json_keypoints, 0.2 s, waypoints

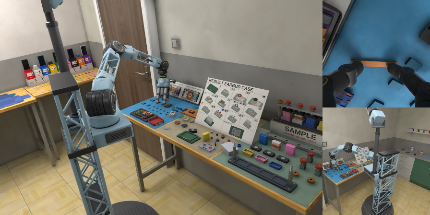R 673 551 34, 0 1 -100, -73 -68 0, 43, tips 0 -35 176, 30 109 169, 0 31 178, -30 111 168. Camera -138 -1312 851, 34 85 -41, 90 -42 -12
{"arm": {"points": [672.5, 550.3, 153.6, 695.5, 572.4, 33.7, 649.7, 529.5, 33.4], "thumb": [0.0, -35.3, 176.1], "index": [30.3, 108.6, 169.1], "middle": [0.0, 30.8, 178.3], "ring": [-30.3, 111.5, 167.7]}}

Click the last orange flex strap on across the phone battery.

{"arm": {"points": [669.1, 548.8, 163.9, 686.4, 565.9, 44.0, 651.8, 533.0, 43.8], "thumb": [0.0, -29.8, 175.2], "index": [30.3, 106.6, 169.9], "middle": [0.0, 24.3, 176.7], "ring": [-30.3, 110.3, 168.3]}}
